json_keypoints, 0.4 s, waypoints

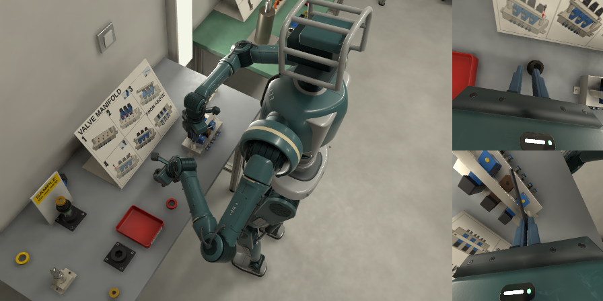R 378 80 99, -1 0 -100, -88 48 1, 5. L 410 285 87, 57 -4 -82, -8 -100 -1, 20. Base. Camera -80 877 1419, 20 -51 -84, -88 -46 7
{"right": {"points": [378.8, 79.3, 219.1, 388.7, 73.6, 99.0, 367.2, 85.5, 99.2]}, "left": {"points": [342.1, 290.7, 185.3, 408.6, 265.6, 86.5, 412.0, 305.3, 86.7]}, "base": [0.0, 0.0, 0.000]}

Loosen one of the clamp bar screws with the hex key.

{"right": {"points": [383.6, 79.5, 219.1, 392.4, 83.6, 99.0, 373.8, 76.3, 99.1]}, "left": {"points": [342.0, 290.8, 184.9, 408.6, 265.6, 86.2, 411.9, 305.2, 86.4]}, "base": [0.1, 0.0, 0.000]}
